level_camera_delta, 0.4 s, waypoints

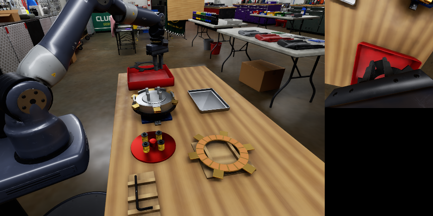R -32 302 934, 0 100 0, -72 0 -70, 24. Base. Camera 1228, -2 51 86, 100 4 0

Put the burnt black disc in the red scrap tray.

R497526503500503499476 B500500500
